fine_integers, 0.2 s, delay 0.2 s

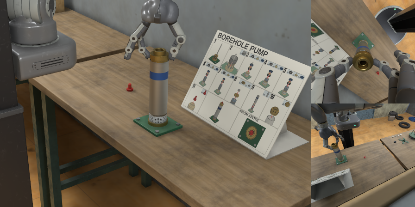R 392 -180 257, 0 0 -100, -70 71 0, 53, tips 0 -40 176, 30 95 176, 0 37 178, -30 98 175. Base. Camera -523 -1358 806, 55 71 -44, 80 -60 2
39216,-18041,25694,-11864,29079,-56,5350,0,-3986,17575,3034,9521,17554,0,3693,17766,-3034,9811,17522,0,0,0

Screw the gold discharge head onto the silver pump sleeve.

39176,-18115,25621,-14000,28109,-33,6016,0,-4360,17577,3034,9521,17454,0,4130,17791,-3034,9911,17522,-14,-2,-3
